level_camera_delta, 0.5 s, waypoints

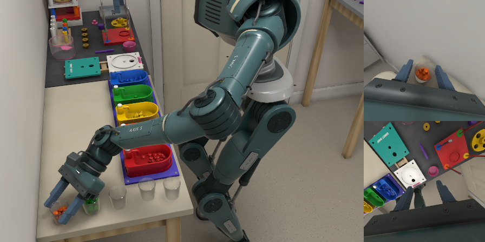R -235 592 1419, 0 100 0, 7 0 100, 60. L -300 761 602, -59 57 -56, -69 0 72, 57. Base. Camera 801, 0 63 78, 100 0 0

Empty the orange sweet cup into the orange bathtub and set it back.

R500500500 L500500500500500500498 B500500500
